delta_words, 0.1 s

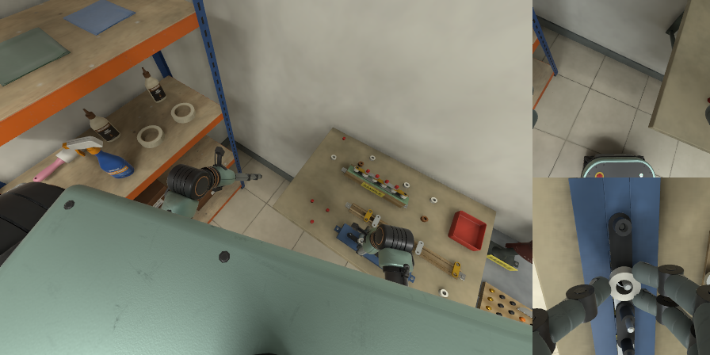R 362 776 127, 10 99 13, 59 -17 79, 15, tips 0 -16 145, 12 16 146, -12 16 146. L -97 592 323, 34 78 52, 93 -20 -30, 126, tips 0 75 145, 12 -74 147, -12 -74 147. Base. Camera 1687, 0 89 46, 100 0 0

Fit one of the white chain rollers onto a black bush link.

R right 1 down 2 away 3 tipnear 2 tipleft 2 close 14t500506498i500495499m500495499 L right 0 B500500500
